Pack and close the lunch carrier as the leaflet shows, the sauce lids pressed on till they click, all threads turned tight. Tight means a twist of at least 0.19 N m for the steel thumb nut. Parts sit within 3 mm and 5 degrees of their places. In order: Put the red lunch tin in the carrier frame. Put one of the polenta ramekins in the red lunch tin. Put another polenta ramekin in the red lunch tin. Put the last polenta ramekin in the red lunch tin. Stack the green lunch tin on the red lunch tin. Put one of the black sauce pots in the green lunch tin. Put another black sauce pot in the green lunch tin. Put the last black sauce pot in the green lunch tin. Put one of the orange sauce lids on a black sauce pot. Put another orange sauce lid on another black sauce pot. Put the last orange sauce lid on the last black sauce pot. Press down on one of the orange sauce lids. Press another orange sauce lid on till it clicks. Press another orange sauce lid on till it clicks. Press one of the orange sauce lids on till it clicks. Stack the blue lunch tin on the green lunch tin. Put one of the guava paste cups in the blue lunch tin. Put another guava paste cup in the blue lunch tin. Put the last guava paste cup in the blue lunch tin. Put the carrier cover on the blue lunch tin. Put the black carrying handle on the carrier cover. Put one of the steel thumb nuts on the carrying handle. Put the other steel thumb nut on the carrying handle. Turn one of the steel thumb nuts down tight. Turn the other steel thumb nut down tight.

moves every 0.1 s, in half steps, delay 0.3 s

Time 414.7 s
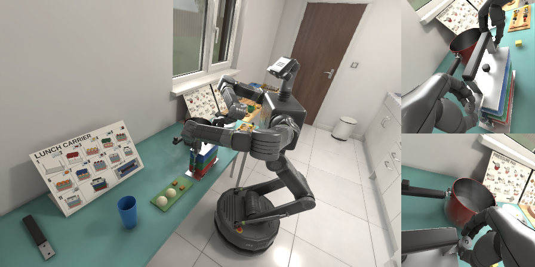C530 R534639490483598496459497591019t515530624i524563625m506565626r490541562l478540556e548576544 L505639444516598507518504402017t515470624i524438625m506438625r490457556l478459551e563578377

R501500504500462500500t500498500i500502500m500501500l500500501 L504498499497462500500t500501500i500499500
R499500506500424500500t500498500i500503500m500502500 L504498499499424498500t500502500i500498500m500498500
R502498506500414503500t500498500i500503500m500503500e510470567 L506498501500414500500t500502500i500498500m500498500
R504496505500424503500t500496500i500504500m500504500 L506496501501424502500t500503500i500497500m500497500
R502496503500432500500t500497499 L504496502500432503500
R500498503500440500500r500500501l501500501 L502496503500440500500e522434516
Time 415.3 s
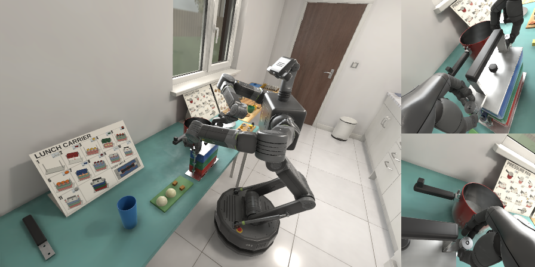C530 R534639491486599491430497572024t515527625i524565625m506566626r490541562l478540556e549573554 L505639444514598512551503414022t515472624i524435625m506435625r490457556l478459551e572575372

R500498503500450500500t500500499i500501500r500500502l500500502 L501496502500450500500t500501500i499498500m500498500r500502503l501502502
R500498503500456500500i500501500m500500499 L502498499500456500500t500501500r500502507l500502505e506410548
R501498502500460500500t500501500r500500502l500500502 L504498499500460500500l500501504e501422549
R502498503500460500500r500500502 L506498501499460498500r500500503l500501503e500462527
R501498502500460500500 L504498502500458500500r500500502l501500502e499506498
